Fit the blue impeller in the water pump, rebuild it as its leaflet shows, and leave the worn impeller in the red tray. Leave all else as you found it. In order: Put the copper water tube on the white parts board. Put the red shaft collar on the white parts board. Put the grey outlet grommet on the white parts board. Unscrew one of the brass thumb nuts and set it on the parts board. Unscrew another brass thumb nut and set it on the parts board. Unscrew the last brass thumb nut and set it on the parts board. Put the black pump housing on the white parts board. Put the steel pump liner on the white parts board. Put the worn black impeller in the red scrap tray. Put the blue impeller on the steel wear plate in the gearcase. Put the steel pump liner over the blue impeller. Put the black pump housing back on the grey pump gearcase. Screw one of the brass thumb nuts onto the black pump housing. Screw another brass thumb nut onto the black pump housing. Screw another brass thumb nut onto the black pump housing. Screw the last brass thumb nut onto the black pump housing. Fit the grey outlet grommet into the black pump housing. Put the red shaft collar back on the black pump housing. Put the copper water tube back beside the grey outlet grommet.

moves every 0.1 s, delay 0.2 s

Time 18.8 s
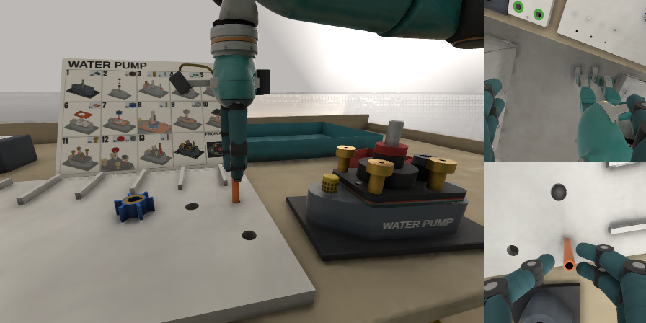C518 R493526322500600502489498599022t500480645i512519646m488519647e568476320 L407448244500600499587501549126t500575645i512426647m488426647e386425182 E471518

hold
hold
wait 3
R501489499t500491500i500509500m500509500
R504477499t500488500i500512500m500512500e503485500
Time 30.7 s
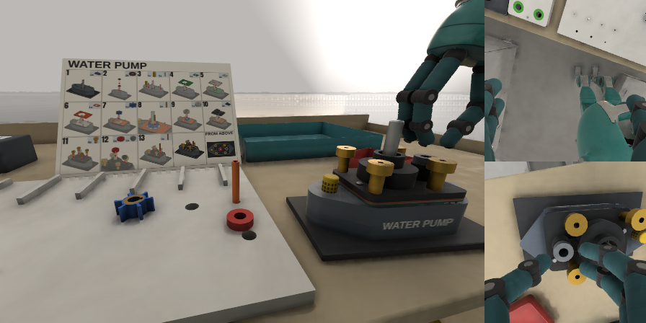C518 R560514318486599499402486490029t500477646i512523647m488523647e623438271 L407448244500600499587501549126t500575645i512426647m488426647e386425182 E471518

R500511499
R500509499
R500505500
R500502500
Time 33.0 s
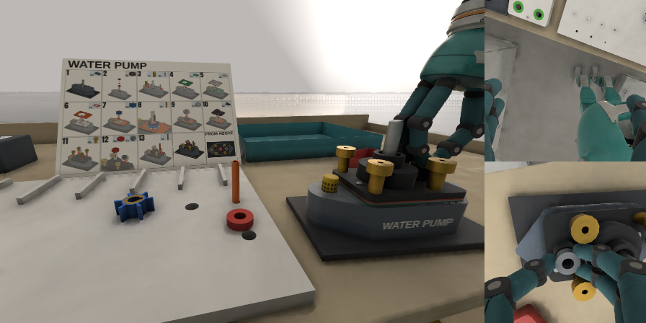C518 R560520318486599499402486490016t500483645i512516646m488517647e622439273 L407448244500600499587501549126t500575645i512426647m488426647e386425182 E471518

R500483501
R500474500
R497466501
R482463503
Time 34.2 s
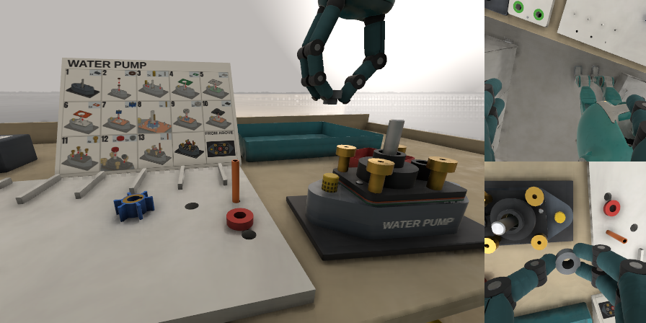C518 R523499323487599498402486486016t500483645i512516646m488517647e604460304 L407447244500600499587501549126t500575645i512426647m488426647e386425182 E471518

R444524507500497501500
R446529506500497501500
R448533506
R453537506501498501500
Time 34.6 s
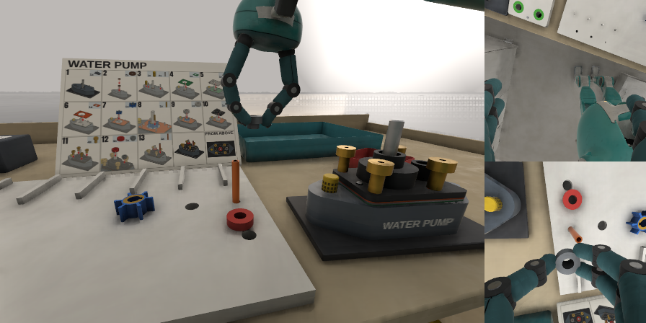C518 R497509325487599497403486482016t500483645i512516646m488517647e580470317 L407448244500600499587501549126t500575645i512426647m488426647e386425182 E471518

R460540505
R472540503
R484536502
R493526502
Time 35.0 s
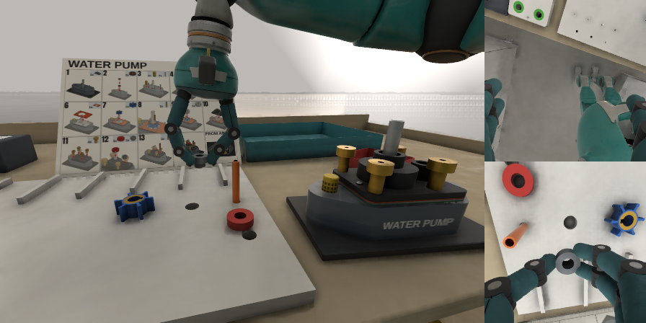C518 R478525327487599497403487479016t500483645i512516646m488517647e560480320 L407448244500600499587501549126t500575645i512426647m488426647e386425182 E471518

R498515501
R500508500
hold
hold
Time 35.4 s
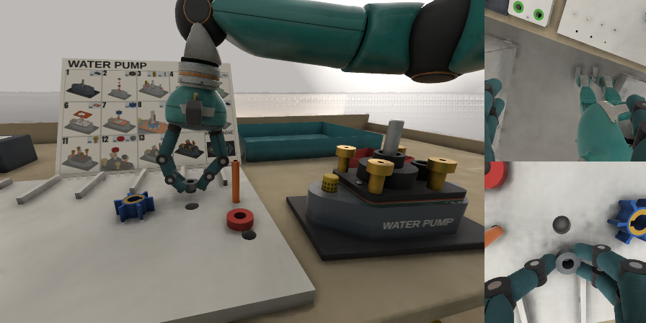C518 R475535328486599497403486479016t500483645i512516646m488517647e557486319 L407448244500600499587501549126t500575645i512426647m488426647e386425182 E471518

hold
R501501500
R501503500
R501504500
R500503500
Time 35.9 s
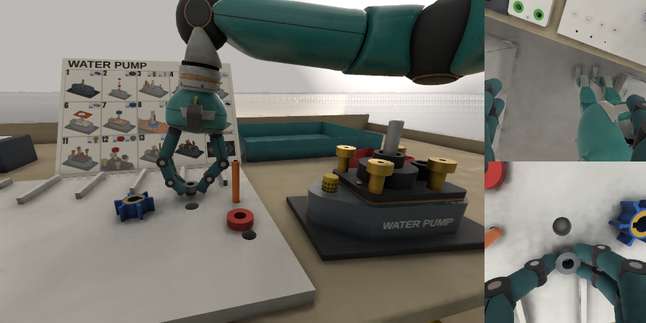C518 R475535328486599498403486479016t500483645i512516646m488517647e557486319 L407448244500600499587501549126t500575645i512426647m488426647e386425182 E471518

hold
hold
hold
R500501500499499500500
R500502500
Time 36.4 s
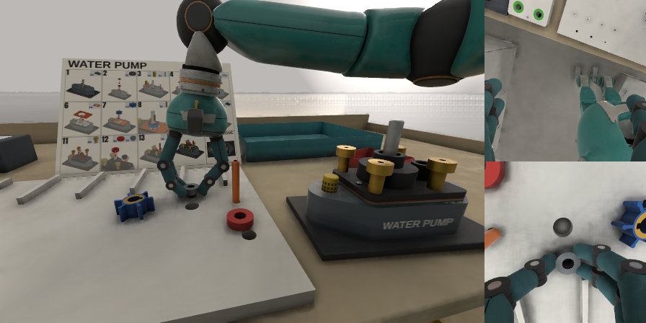C518 R475536328486599498403486479016t500483645i512516646m488517647e557487319 L407448244500600499587501549126t500575645i512426647m488426647e386425182 E471518

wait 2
R500501500t500508497i500495498m500493498
R500500500t500499500i500499500m500499500
Rt500498500i500501500m500501500
R500500500t500498500i500503500m500503500
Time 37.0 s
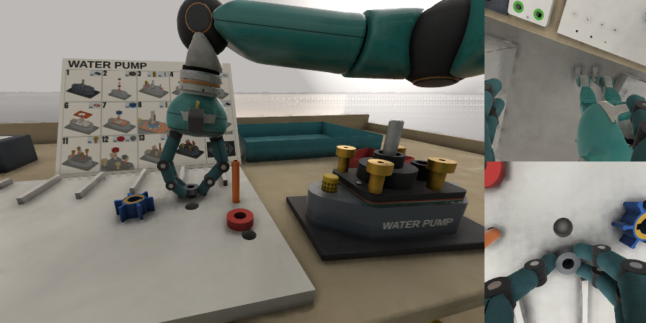C518 R475537328486599497403486478017t500483645i512517646m488517647e557487319 L407448244500600499587501549126t500575645i512426647m488426647e386425182 E471518

Rt500497500i500504500m500504500
Rt500496500i500504500m500504500
Rt500496500i500502500
hold
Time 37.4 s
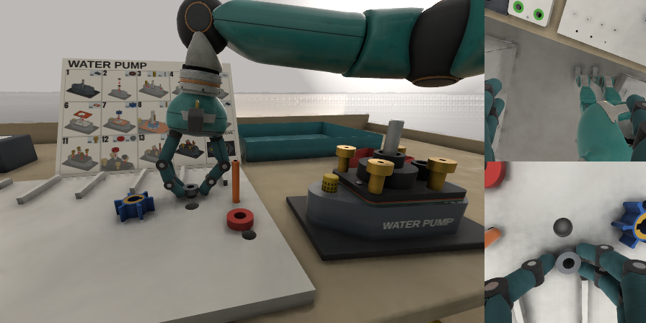C518 R475537328486599497403486479024t500479645i512521646m488521647e557487319 L407448244500600499587501549126t500575645i512426647m488426647e386425182 E471518

R500498500t500496500e500495501
R500489500i500501500
R501476500t500498500
R508464498500501500500t500501500
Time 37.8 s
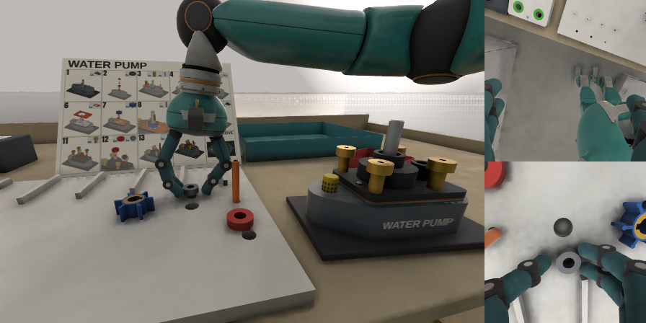C518 R475536328487599497403486479029t500476645i512521646m488523647e557486319 L407448244500600499587501549126t500575645i512426647m488426647e386425182 E471518

R517457495500504499500t500501500i500501500
R529459490499515498500
R539464486499527498500
R541473485498535498500
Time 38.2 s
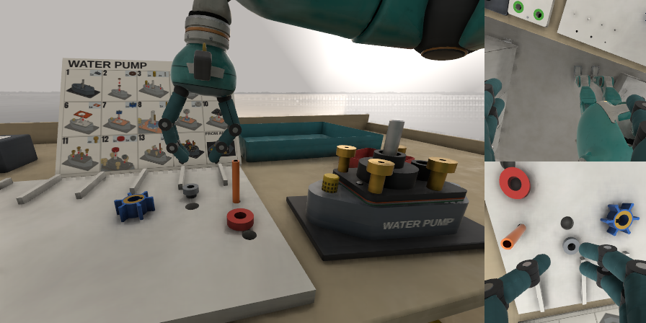C518 R480519326487599498402486484030t500476645i512523646m488523647e560479320 L407448244500600499587501549126t500575645i512426647m488426647e386425182 E471518

R539480485497539497500
R537485486497540497500e531483492
R537488487497541497500e531482490
R536490487497541497500
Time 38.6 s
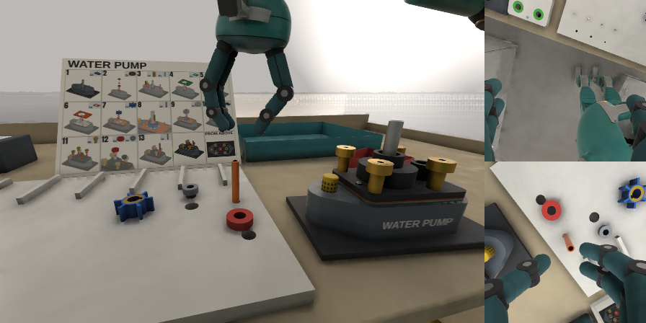C518 R500507319490599502411490544030t500476645i512523646m488523647e578469317 L407448244500600499587500549126t500575645i512426647m488426647e386425182 E471518

R535492487497540497500
R535494488497540497500
R535495488497540497500
R537496486497540497500
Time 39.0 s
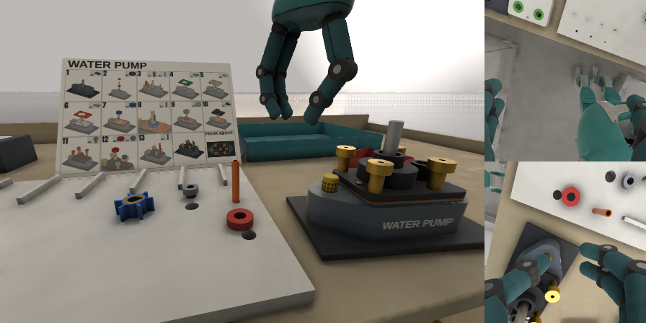C518 R514504314494600503446495584030t500476645i512523646m488523647e589464313 L407448244500600499587500549126t500575645i512426647m488426647e386425182 E471518

R537499486498538497500
R534507487498530497500
R528514490498519498500
R516517495499509499500
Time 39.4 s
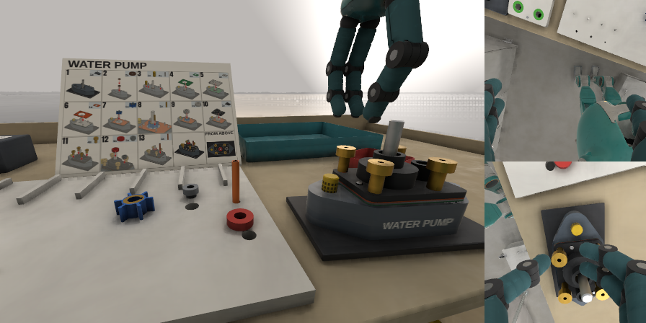C518 R530503308499600501502499600030t500476645i512523646m488523647e603458304 L407448244500600499587500549126t500575645i512426647m488426647e386425182 E471518

R505516498
R500510500
hold
hold
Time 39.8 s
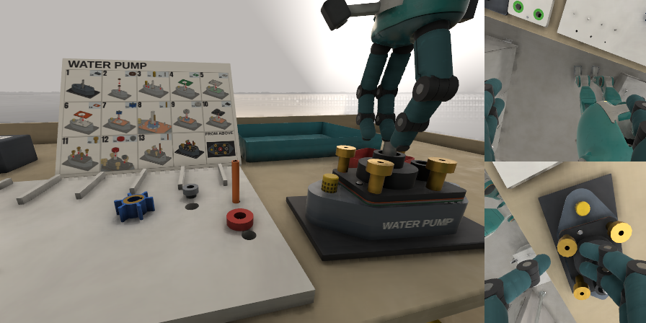C518 R536510306500600500514500599030t500476645i512523646m488523647e611456298 L407448244500600499587501549126t500575645i512426647m488426647e386425182 E471518

hold
R500506499
R500511499
R500512499
R500511500
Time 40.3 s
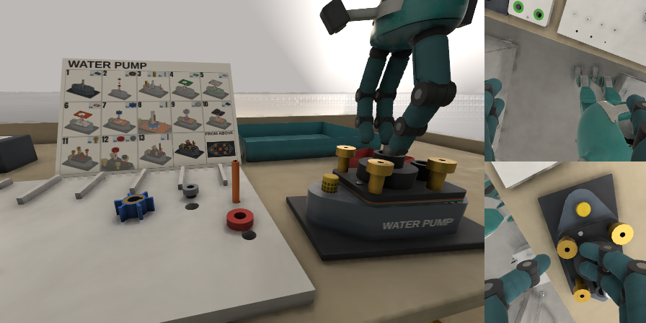C518 R536512306500600500514500599030t500476645i512523646m488523647e611457298 L407448244500600499587501549126t500575645i512426647m488426647e386425182 E471518

R500511500
R500510500
hold
hold
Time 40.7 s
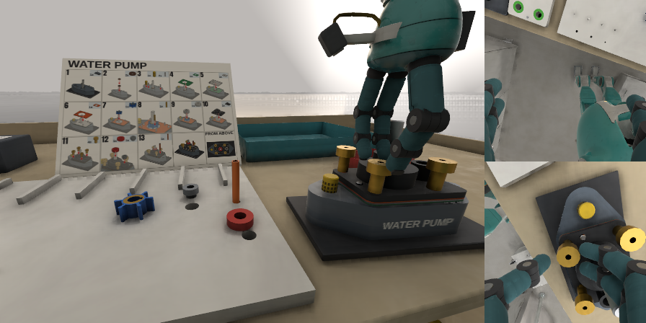C518 R536517306500600500514500599030t500476645i512523646m488523647e611458298 L407448244500600499587501549126t500575645i512426647m488426647e386425182 E471518

hold
R500500500500499500500t500504500i500495500m500494499
R500500500500498500500
R500500500500497500500t500504500m500494499
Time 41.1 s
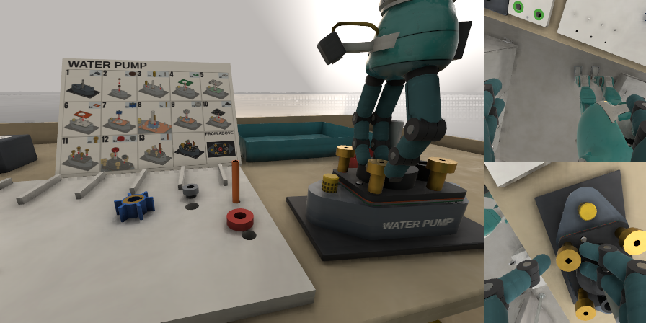C518 R536518306500600500513500599030t500476645i512523646m488523647e611458298 L407448244500600499587501549126t500575645i512426647m488426647e386425182 E471518

R500500500500495500500t500504500i500495500m500499500
R500500499500484500500t500504500m500501500
R500500499500471500500t500503499i500497499m500497499
R501500500499457500500t500508497i500493497m500492497
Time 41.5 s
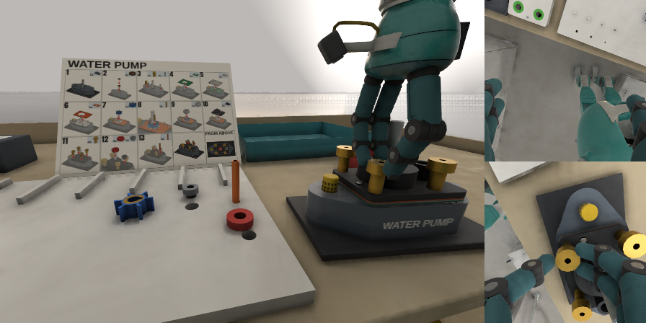C518 R536518306500600500505500600020t500481645i512518647m488519647e611458298 L407448244500600499587501549126t500575645i512426647m488426647e386425182 E471518

R501500500499447500500t500513494i500487495m500487496e501498499
R501500500499443501500t500513494i500486495m500488496
R501500500500442501500t500513494i500486495m500488496
R500500500500442500500
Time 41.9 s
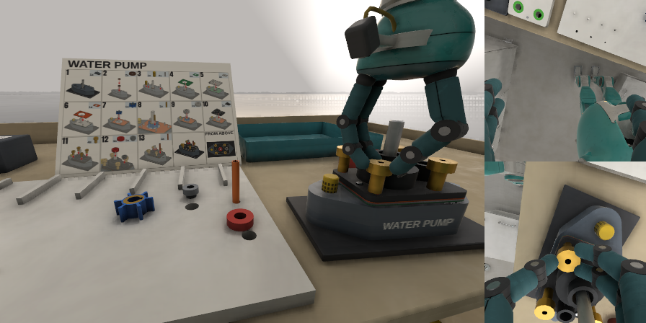C518 R537518306500600500441500580015t500484644i512517646m488516646e611458298 L407448244500600499587501549126t500575645i512426647m488426647e386425182 E471518

R500500500499441500500t500513495
R500500500499441500500
R500500499500446500500
R500500499500466500500
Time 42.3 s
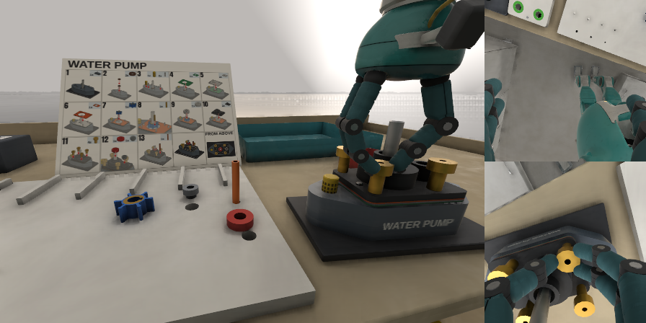C518 R537518307500600500400500493015t500484644i512516646m488515646e611459298 L407448244500600499587501549126t500575645i512426647m488426647e386425182 E471518

hold
hold
hold
R500500500500500500500
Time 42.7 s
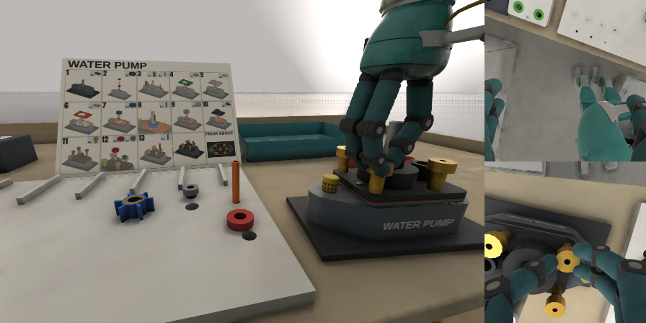C518 R537518307500600500407500464015t500484644i512516646m488515646e611460298 L407448244500600499587501549126t500575645i512426647m488426647e386425182 E471518

hold
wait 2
R500500499500501500500t500509497i500493498m500494498
R500500498500505500500t500501500i500499500m500499500
R501500498500517500500t500499500i500501500m500501500
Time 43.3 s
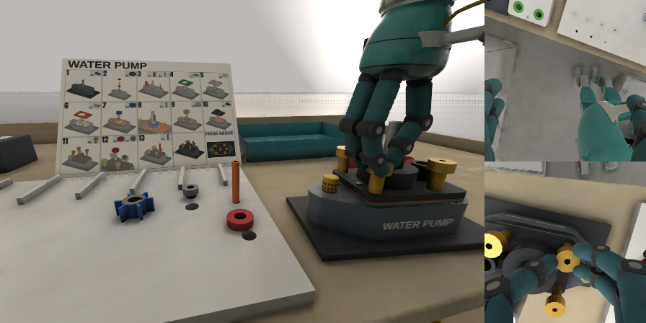C518 R537518307500600500407500464015t500484644i512516646m488515646e611460298 L407448244500600499587501549126t500575645i512426647m488426647e386425182 E471518

R501500498500531500500t500498500i500502500m500502500
R500500498500545500500
R500500499500554500500
R500500499500557500500
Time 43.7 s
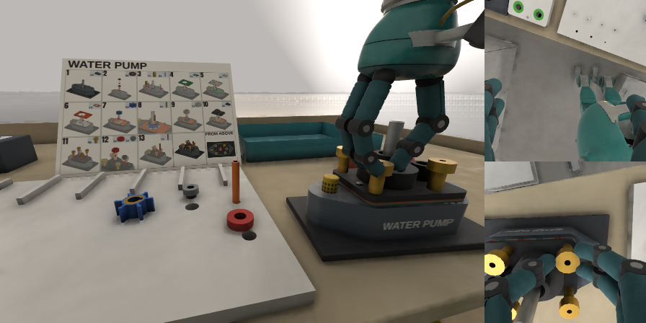C518 R537518306500600500400500498020t500481645i512518646m488519646e611460298 L407448244500600499587501549126t500575645i512426647m488426647e386425182 E471518

R500500499500558499500m500498499
R499500499500559499500
R499500500501559500500m500497499
R500500500501559500500
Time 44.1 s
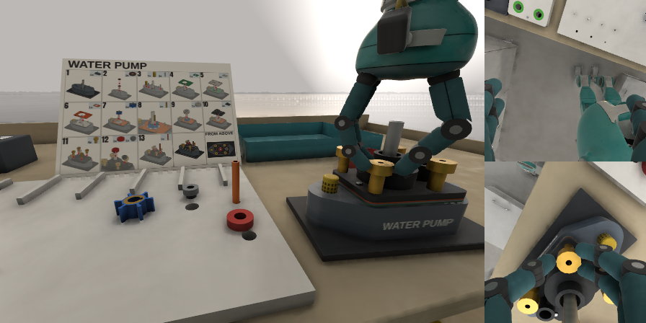C518 R536518306500600500434500575021t500481645i512519646m488520646e611459298 L407448244500600499587501549126t500575645i512426647m488426647e386425182 E471518

R500500499500554500500m500496499
R500500499500533500500m500497499e500496499
R500500500500511500500
R500500500500502500500i500499499
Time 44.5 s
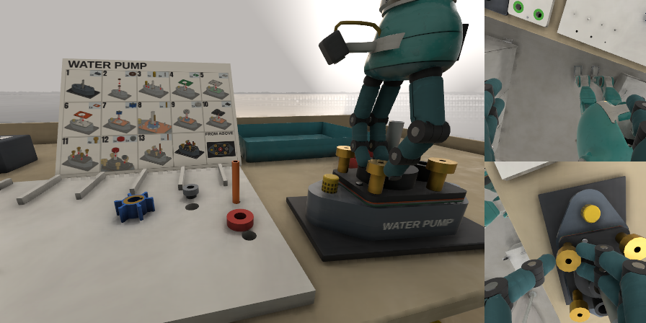C518 R536518306500600500512500599021t500481645i512519647m488519646e611459298 L407448244500600499587501549126t500575645i512426647m488426647e386425182 E471518

Rm500497499
Rt500503501m500501501
R499500499500499500500t500503499i500497499m500498500
R499500499500498500500t500509497i500492498m500494498
R500500499500497500500t500509496i500491498m500491497
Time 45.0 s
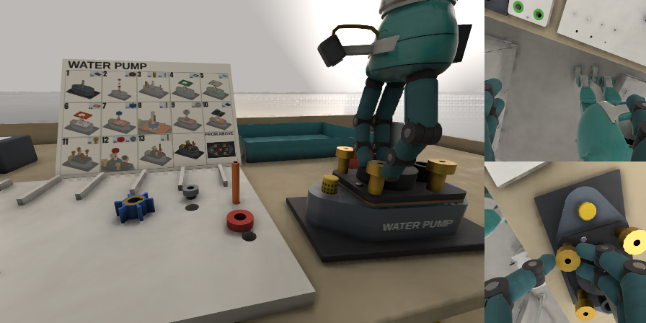C518 R536519306500600500514500599019t500482645i512519646m488519646e611459298 L407448244500600499587501549126t500575645i512426647m488426647e386425182 E471518

R500500500500494500500t500510496i500490497m500490497
R500499500500484500500t500511495i500489496m500489496
R500499499500471500500t500509496i500491497m500491497
R500500499500457500500t500508497i500492498m500493498
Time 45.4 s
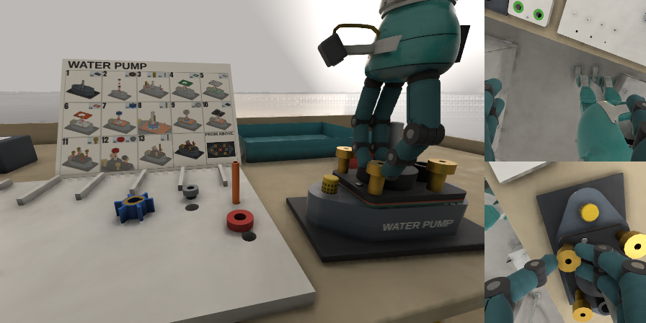C518 R536519306500600500506500600016t500484644i512518646m488518646e611459298 L407448244500600499587501549126t500575645i512426647m488426647e386425182 E471518

R500499500499447500500t500509496i500491497m500491497
R500499500499442501500t500511496i500490497m500490497
R500500500499441501500t500512495i500488496m500488496
R500500500500442500500
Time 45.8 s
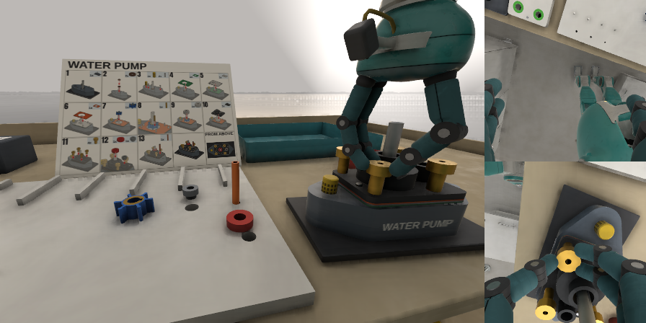C518 R537519306500600500432500573016t500484644i512517646m488518646e611460298 L407448244500600499587501549126t500575645i512426647m488426647e386425182 E471518

R500500499499441500500i500489496m500489496e500498500
R499499499499441500500
R499500499499445500500
R500500499500466500500
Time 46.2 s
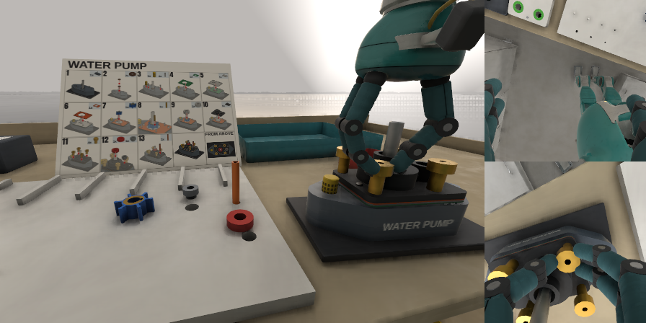C518 R537518307500600500400500505016t500484644i512516646m488517646e611460298 L407448244500600499587501549126t500575645i512426647m488426647e386425182 E471518

R500500498500488500500
hold
hold
R500500500500500500500
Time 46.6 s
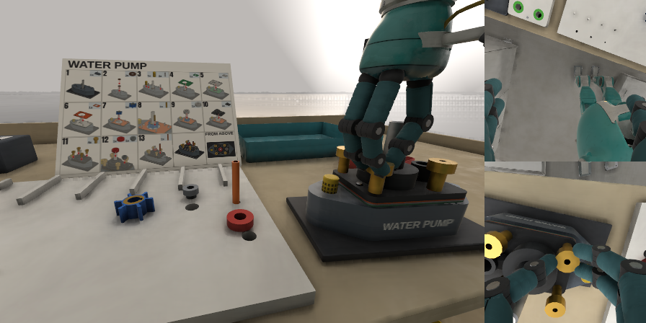C518 R537518307500600501407500464016t500483644i512516646m488517645e611460298 L407448244500600499587501549126t500575645i512426647m488426647e386425182 E471518

hold
hold
hold
R500500500
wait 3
R500500499500501500500t500509497i500493498m500493498
R500500498499504500500t500503499i500498499m500498499
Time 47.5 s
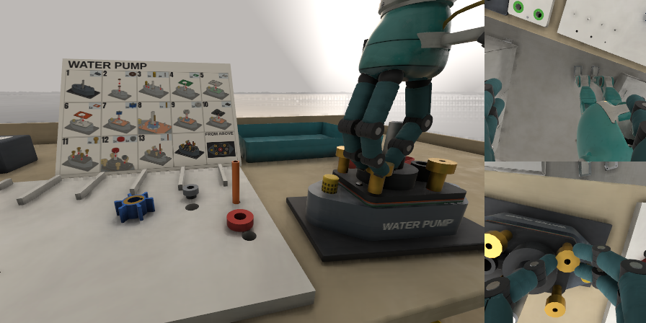C518 R537518307500600501407500464016t500483644i512516646m488516645e611460298 L407448244500600499587501549126t500575645i512426647m488426647e386425182 E471518

R500500498499517500500t500499500i500501500m500501500
R500500498500531500500t500498500i500502500m500502500
R500500498501544500500
R500500499501554500500
